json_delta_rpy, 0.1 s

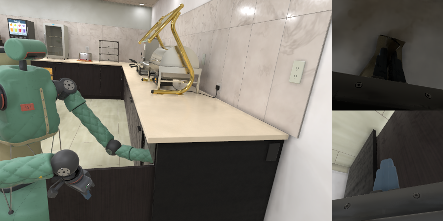R 830 -165 669, -2 41 -91, -100 -5 0, 0. L 1004 563 439, 46 52 -72, 75 -67 0, 5. Camera 1428 -616 1248, -49 83 -28, 85 52 8

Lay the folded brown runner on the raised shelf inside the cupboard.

{"right": {"position": {"x": 0.0, "y": -0.1, "z": 0.0}}, "left": {"position": {"x": 5.0, "y": 3.8, "z": -2.9}, "rotation": {"roll": -0.9, "pitch": 0.7, "yaw": 0.0}, "grip": 0.00}}
